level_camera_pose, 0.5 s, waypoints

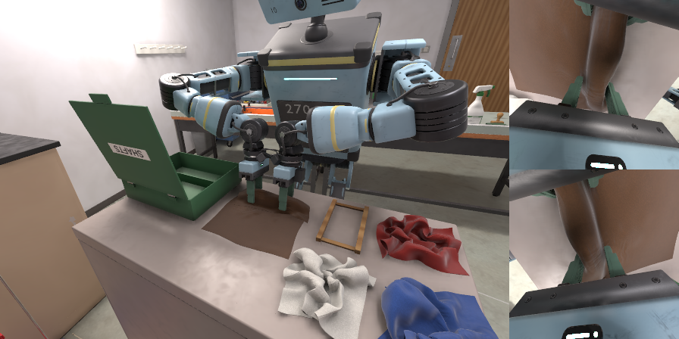R -19 399 626, -5 98 -18, -46 -18 -87, 37. L 74 399 581, -8 98 -15, 47 17 86, 42. Base. Camera 420, -2 44 90, 100 5 0
R495600406495598482454482413037 L519600395492598485547517586042 B500500500

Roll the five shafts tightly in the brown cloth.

R495600406508597476454482413028 L519595396491599489548514587061
